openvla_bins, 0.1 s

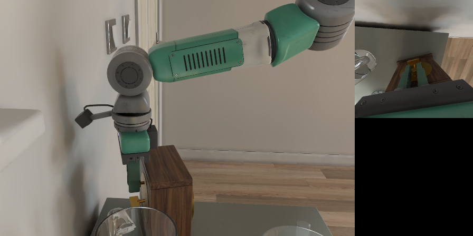R -85 125 629, -3 92 38, -24 -37 90, 15. Camera 1300, 2 -93 -36

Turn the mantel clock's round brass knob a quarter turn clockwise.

128 128 128 112 129 125 0
